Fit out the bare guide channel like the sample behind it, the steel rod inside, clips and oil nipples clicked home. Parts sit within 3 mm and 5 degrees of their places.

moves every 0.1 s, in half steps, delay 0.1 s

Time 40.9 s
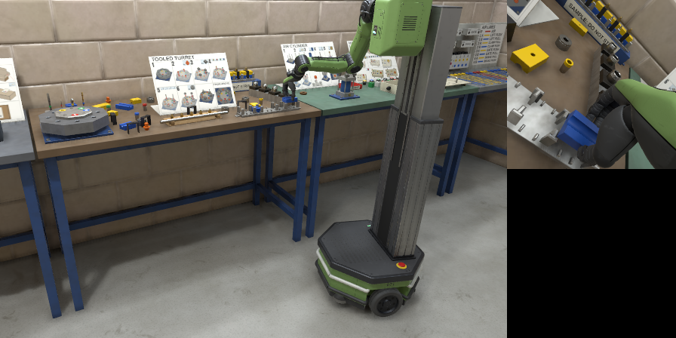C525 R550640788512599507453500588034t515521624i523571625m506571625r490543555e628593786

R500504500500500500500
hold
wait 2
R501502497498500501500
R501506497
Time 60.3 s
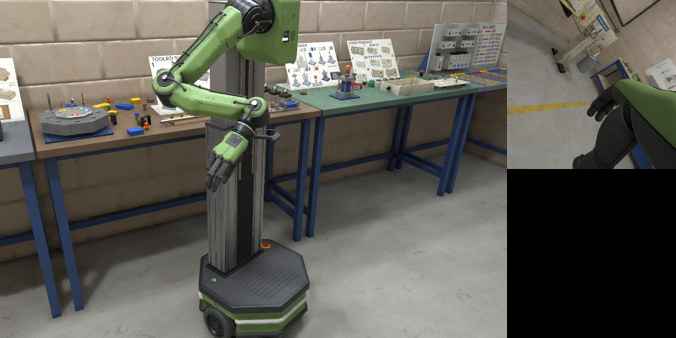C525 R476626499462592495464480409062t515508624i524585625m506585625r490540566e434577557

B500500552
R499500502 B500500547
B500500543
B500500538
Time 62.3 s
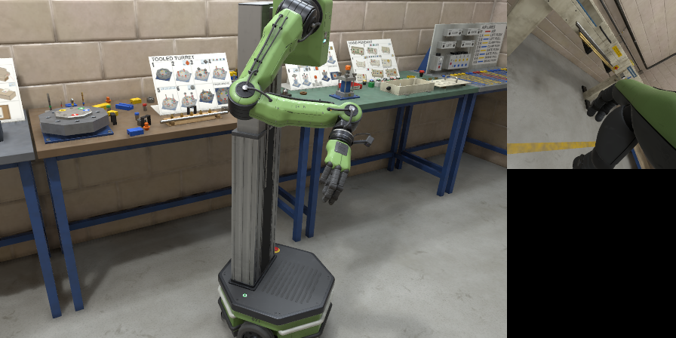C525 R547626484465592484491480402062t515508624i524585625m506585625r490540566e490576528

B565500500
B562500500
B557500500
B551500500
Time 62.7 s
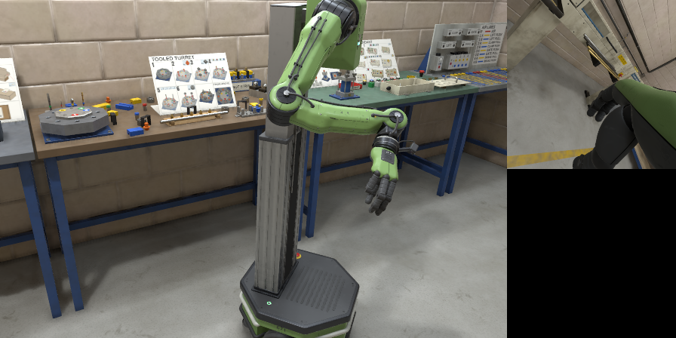C525 R573626472465592484491480402062t515508624i524585625m506585625r490540566e515576516

B542500500
B532500500
B520500500
B509500500
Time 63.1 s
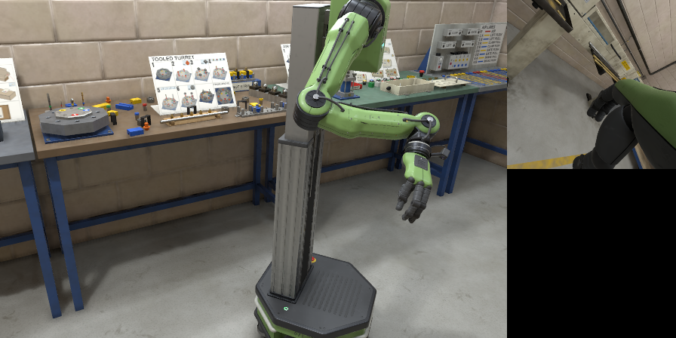C525 R588626465465592485491480402062t515508624i524585625m506585625r490540566e532576508

B501500495
B499500485
B499500472
B500500461
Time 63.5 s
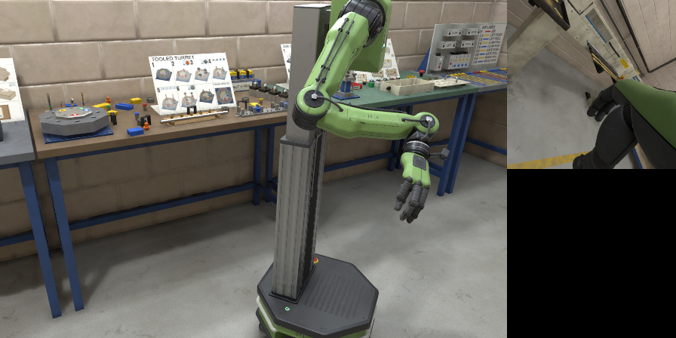C525 R584626464464592485488480403062t515508624i524585625m506585625r490540566e533576508

B500500450
R497500501 B501500441
B500500434
B500500429
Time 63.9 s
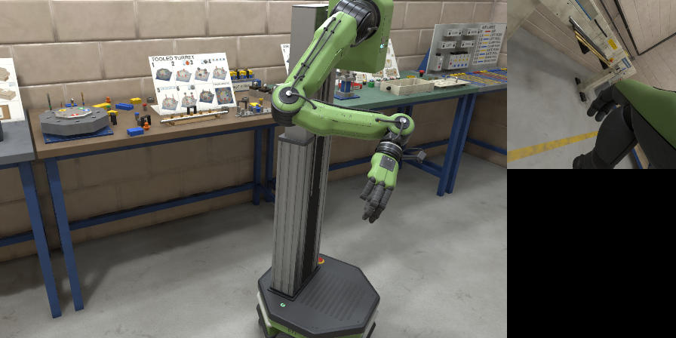C525 R561626464463592491473480406062t515508624i524585625m506585625r490540566e518576515

B500500424
B500500422
B500500421
B500500423
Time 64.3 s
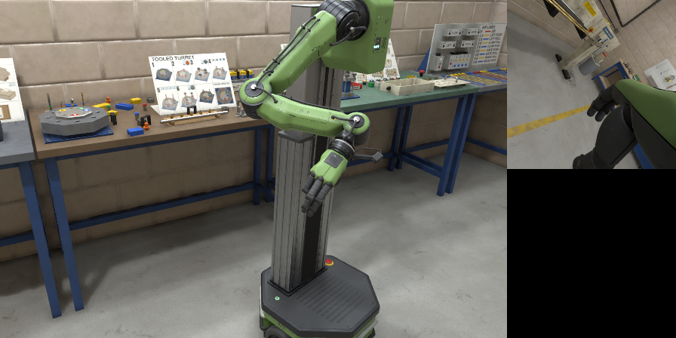C525 R528626471462592500453480414062t515508624i524585625m506585625r490540566e498576530

B500500425
B500500431
B500500437
B500500445
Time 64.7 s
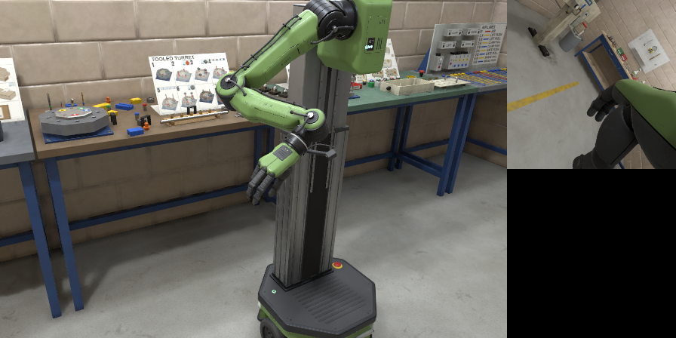C525 R499626485462592508435480427062t515508624i524585625m506585625r490540566e482576549

B500500455
B500500466
B500500478
R501498498 B500500489
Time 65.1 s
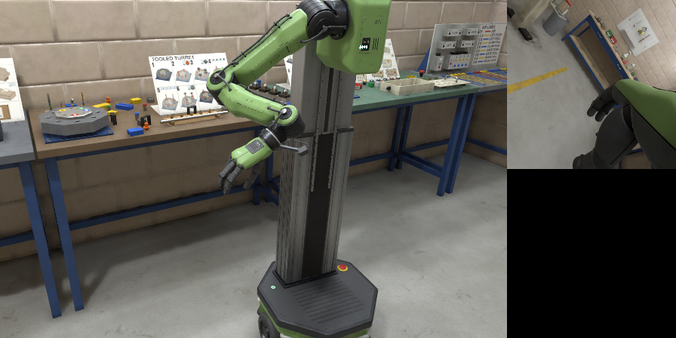C525 R483626496464592513426480436062t515508624i524585625m506585625r490540566e474576564

hold
hold
hold
hold
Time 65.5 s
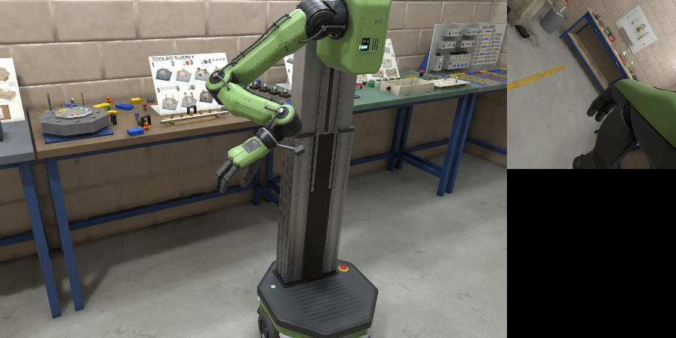C525 R483626496464592513426480436062t515508624i524585625m506585625r490540566e473576565

hold
Rt500499500i500502500m500498499
Rt500494501i498508501m499484493
Rt500487500i495515500m498467478
Rt500484499i493516498m499465461
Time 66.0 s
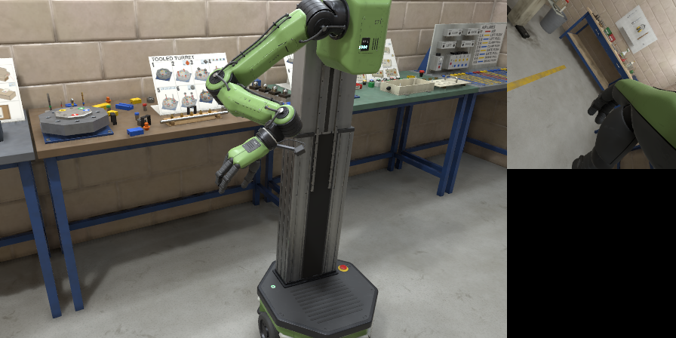C525 R483626496464592513426480436064t515503625i522591626m505573620r490540566e474576564

Rt500487498i494511497m502478460
hold
hold
Rm500499497
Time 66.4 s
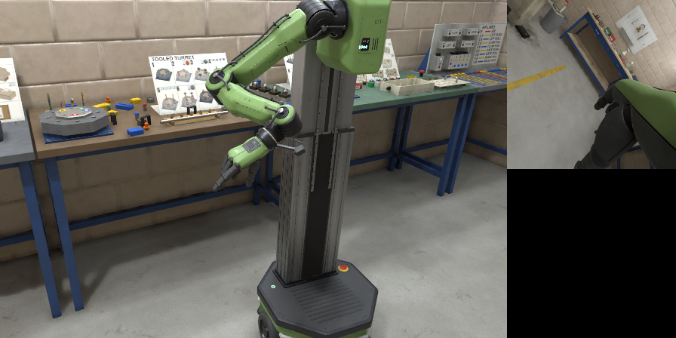C525 R483626496464592513426480436071t515488623i516605623m506544577r490540566e474576564

Rm500500498
R495500503501498502500t500505501i500487502
R477498516504494509500t500511501i500482502
R454500531511490518500t500513501
R428506548519486526500t500512500
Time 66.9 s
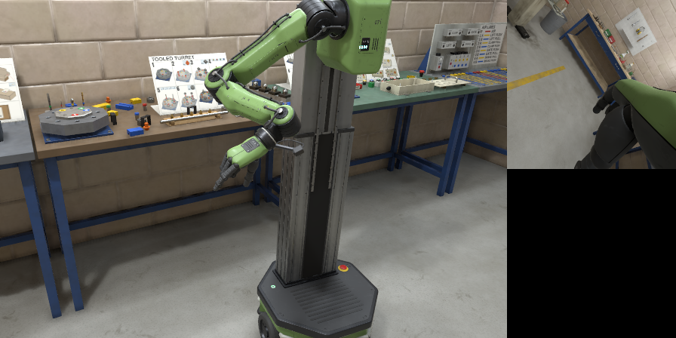C525 R480626497461591514428479434060t515494624i515593625m506544574r490540566e472574565

R411514561524486529500t500504500i500495500
R406520566526488528500t500501500i500499500
R406524568526492526500t500502500
R407526570525496522500t500503500
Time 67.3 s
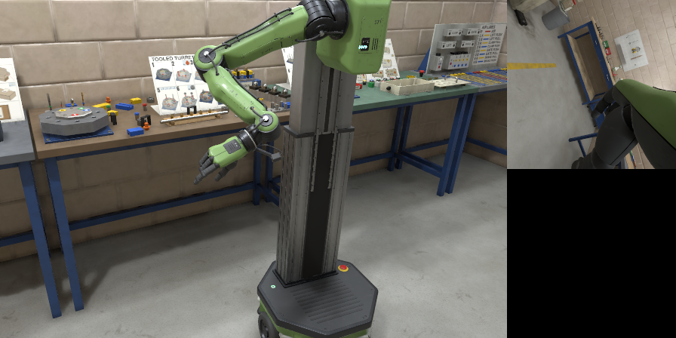C525 R459629512440576524440477423047t515503624i515586625m506544574r490540566e462555567

R408528574524500519500
R413532577520504513500
R416536582519506508500
R419540585515506502500
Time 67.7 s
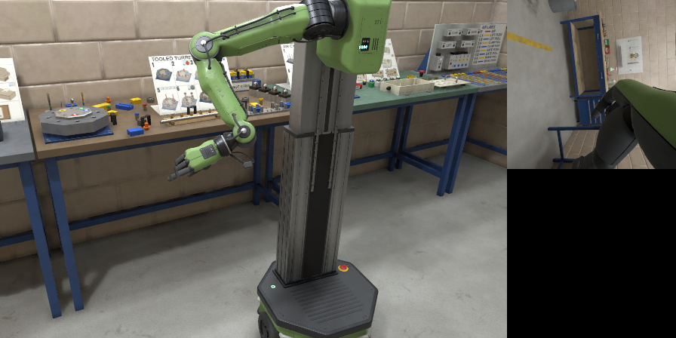C525 R441634526432565534443482420045t515506624i515587625m506544574r490540566e460550569

R426546588509510496500
R438556587504516491500
R452568583496520485500
R469580572487526483500
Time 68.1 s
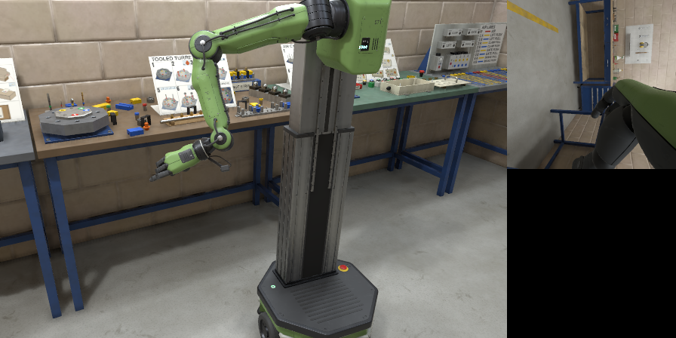C525 R425644545436563544436490424045t515506624i515587625m506544574r490540566e460551578

R488584555483530484500
R502570532484526488500
R510548514489516490500
R507522504495508495500
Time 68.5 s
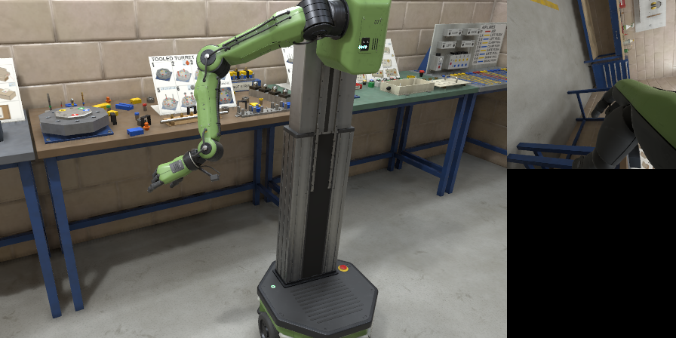C525 R422661557454574549421491439045t515506624i515587625m506544574r490540566e465563588

R502506501
hold
hold
hold
R500502500
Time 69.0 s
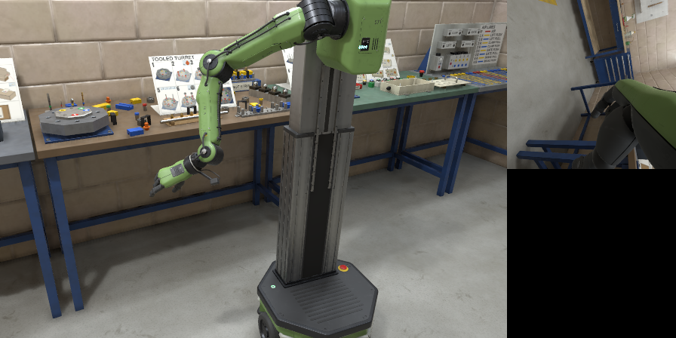C525 R423664558457576548419491442045t515506624i515587625m506544574r490540566e466566589

R500510500e500510500
R500518500e498518501
R500524500e498524501
R500530500e498528501
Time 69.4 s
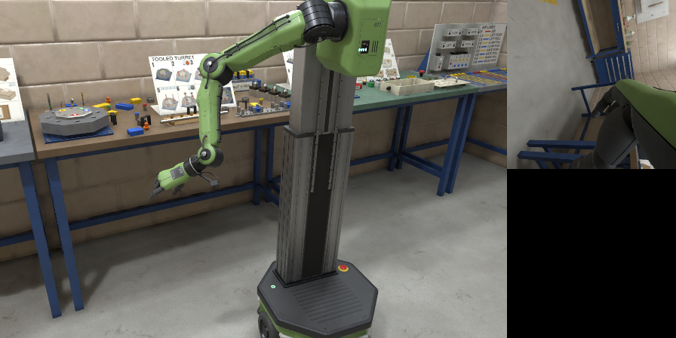C525 R423667558457576548419491442045t515506624i515587625m506544574r490540566e466568589

R502536499e498536501
R502542499e500542500
R501548502e502546501
R501554502e504552501
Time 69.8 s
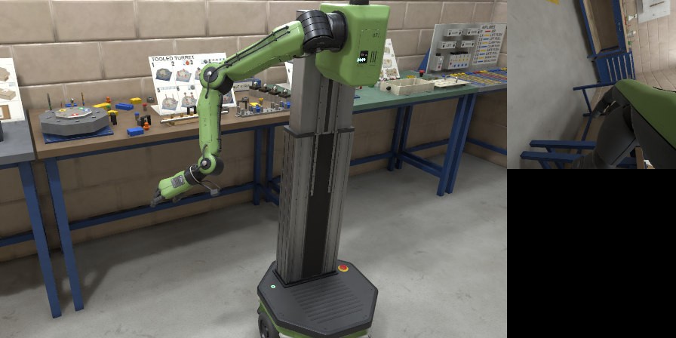C525 R423675558457576548419491442045t515506624i515587625m506544574r490540566e466576589

R500552500e504552501
R500550500e502550501
R502546499e500544500
R502546501e500544500
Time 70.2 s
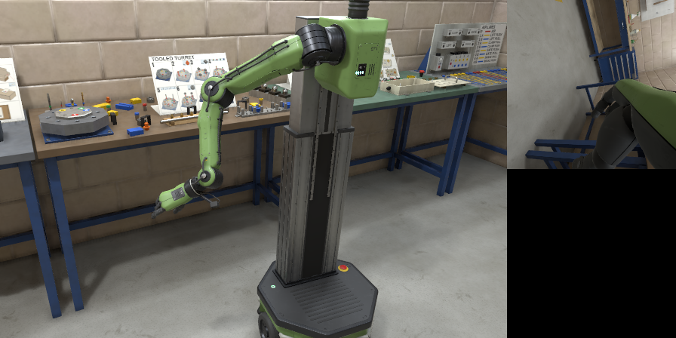C525 R423686558458576549419492442045t515506624i515587625m506544574r490540566e467587589

R500548500e502546499
R500548500e502546499
R502546499e500544500
R502544501e500544500
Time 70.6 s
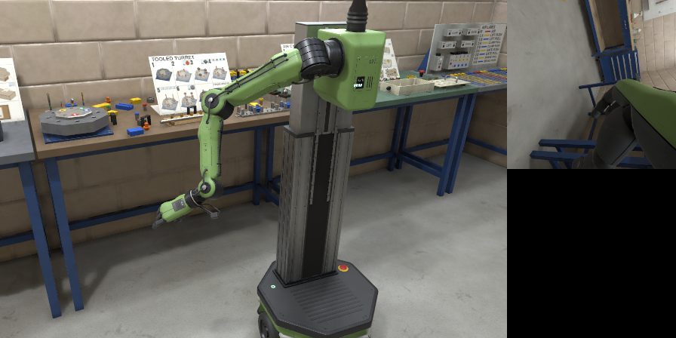C525 R423697558458577549419492442045t515506624i515587625m506544574r490540566e467597589

R501546502e500544500
R500546500e500546500
R500548500e502546499
R502544499e500544500
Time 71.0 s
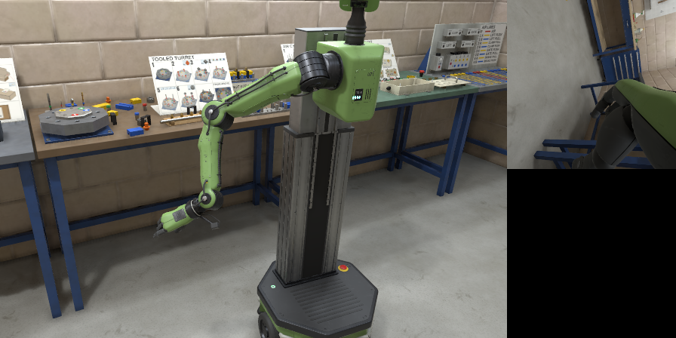C525 R423708558458577549419492442045t515506624i515587625m506544574r490540566e467610589

R502544499e500544500
R500546500e500546500
R501548502e502548501
R501548502e502546501
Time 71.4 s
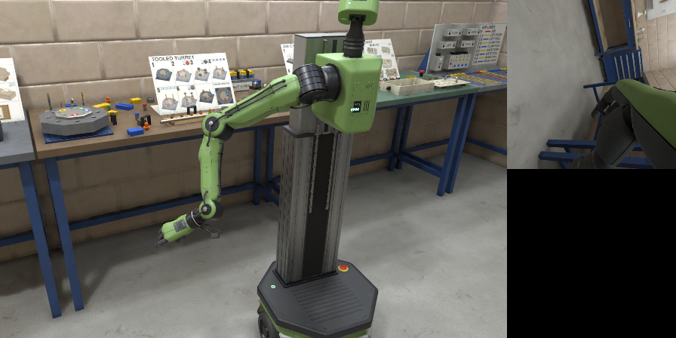C525 R423716558458576549419492442045t515506624i515587625m506544574r490540566e467617589

R500544500e500544500
R500544500e500544500
R502546499e500544500
R502546499e500546500
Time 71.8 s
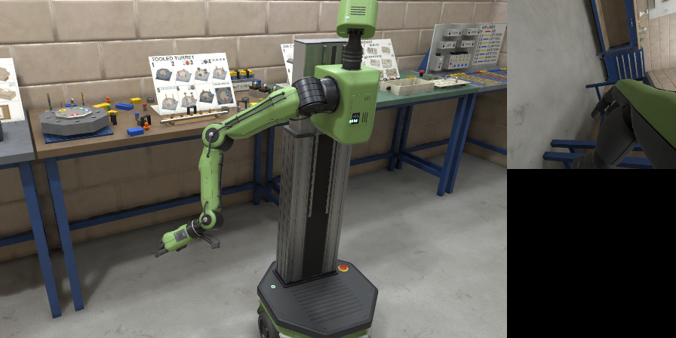C525 R423726558458576549419492442045t515506624i515587625m506544574r490540566e467627589

R500548500e502548499
R500548500e502546499
R501546502e500544500
R500544500e500544500
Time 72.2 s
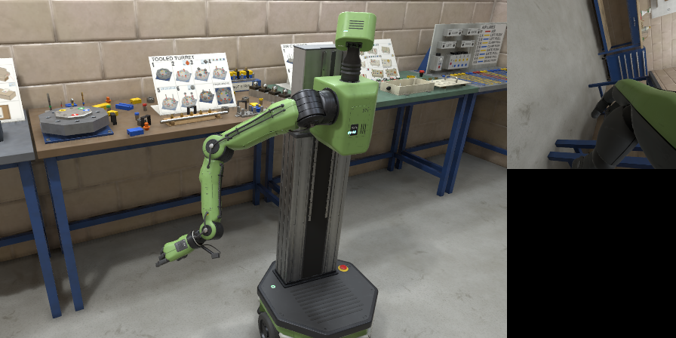C525 R423737558458577549419492442045t515506624i515587625m506544574r490540566e467637589

R500546500e500544500
R502546499e500544500
R502546499e500546500
R500546500e500544500
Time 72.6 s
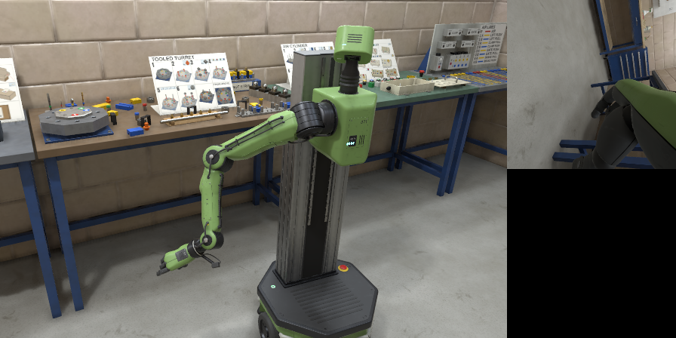C525 R423748558458577549419492442045t515506624i515587625m506544574r490540566e467649589

R500546500e500544500
R501546502e500546500
R501544502e500542500
R500540500e498538501
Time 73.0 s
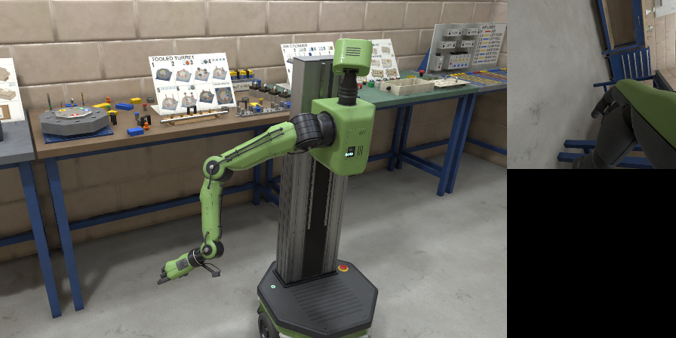C525 R423756558458576549419492442045t515506624i515587625m506544574r490540566e467657589

R500532500e496532499
R500526500e496526501
R500518500e498518501
R500512500e500512500
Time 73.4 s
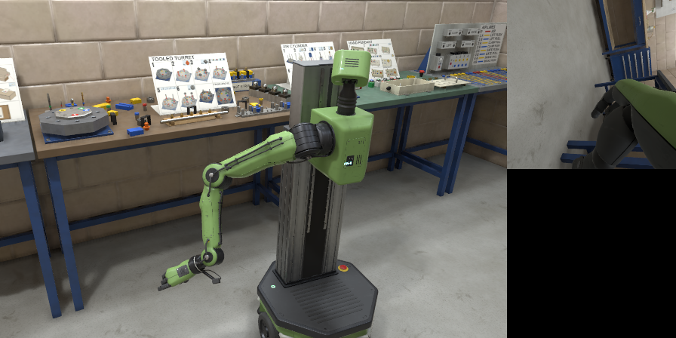C525 R423763558457576548419491442045t515506624i515587625m506544574r490540566e466664589

R500506500
hold
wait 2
R500502500
R500508500e498508501
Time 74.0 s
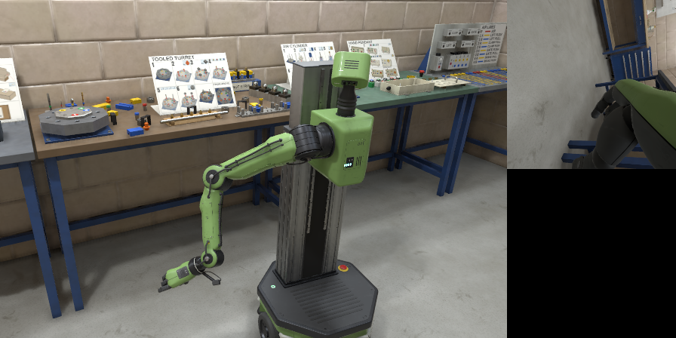C525 R423764558457576548419491442045t515506624i515587625m506544574r490540566e467666589

R500516500e498516501
R500524500e498524501
R500530500e498530501
R500536500e498536501
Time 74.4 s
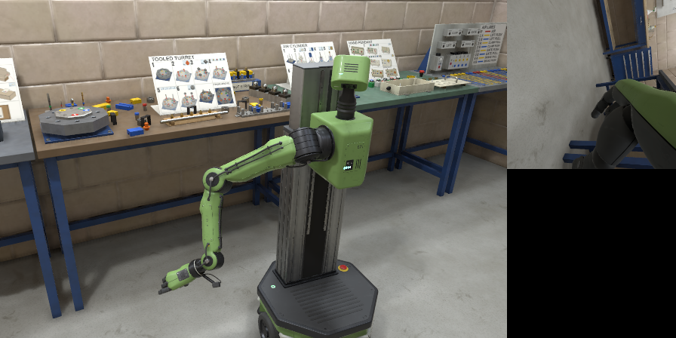C525 R423767558457576548419491442045t515506624i515587625m506544574r490540566e466669589

R500542500e500542500
R500548500e502548501
R500554500e506554500
R500554500e504554501
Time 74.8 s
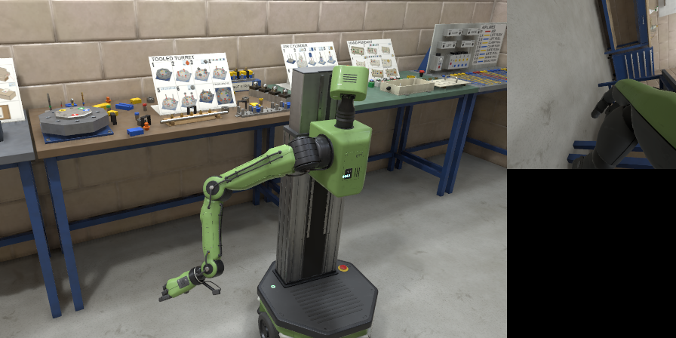C525 R423776558457576548419492442045t515506624i515587625m506544574r490540566e467678589

R502550499e502548501
R502546499e500544500
R502546501e500544500
R501546502e500544500
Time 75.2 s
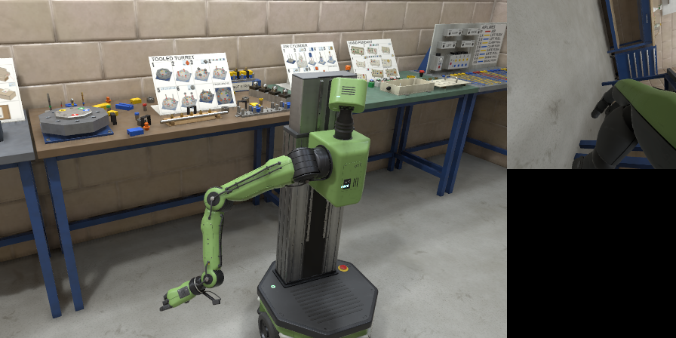C525 R423789558458577549419492442045t515506624i515587625m506544574r490540566e467692589

R500544500e500544500
R500548500e502546499
R500546500e500544500
R500544500e500544500
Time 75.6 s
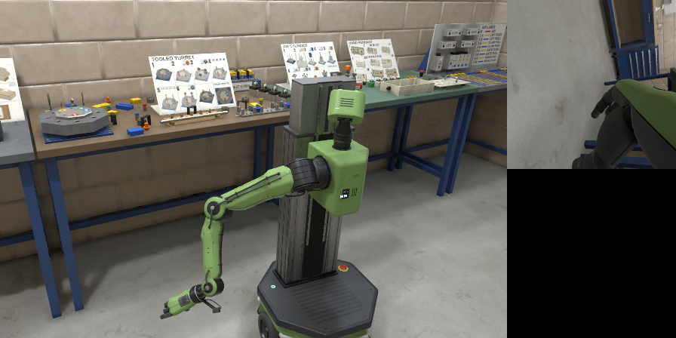C525 R423797558458576549419492442045t515506624i515587625m506544574r490540566e467699589

R500544500e500544500
R502548499e502546499
R502548499e502546499
R500548500e502546499
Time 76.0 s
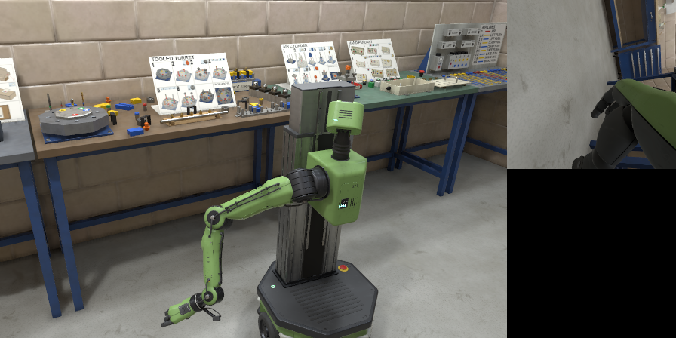C525 R423807558458577549419492442045t515506624i515587625m506544574r490540566e467709589

R501548502e502546499
R501544502e500542500
R500544500e500542500
R500544500e500544500
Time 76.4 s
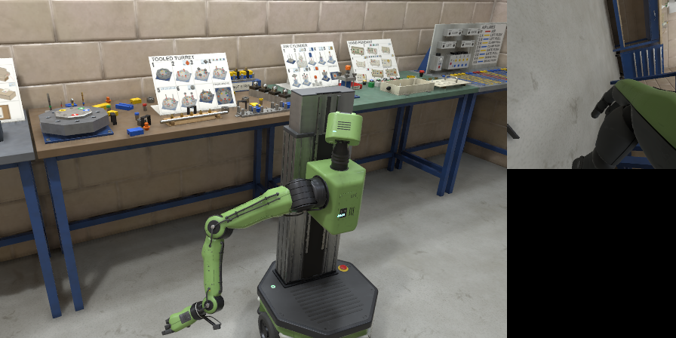C525 R423818558458576549419492442045t515506624i515587625m506544574r490540566e467721589

R500548500e502548499
R500548500e502546499
R500546500e500544500
R500546500e500544500
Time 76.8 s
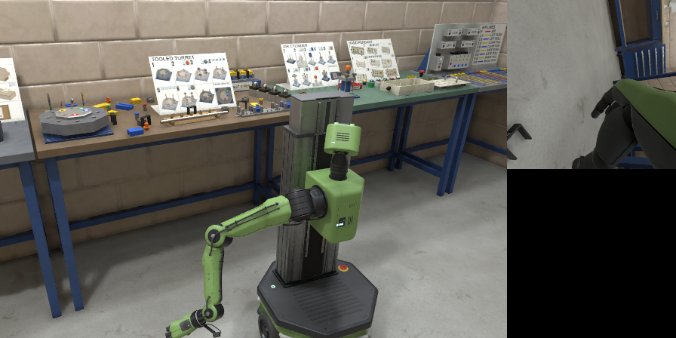C525 R423827558458576549419492442045t515506624i515587625m506544574r490540566e467729589

R500546500e500546500
R502546499e500546500
R502546499e500546500
R500546500e500546500
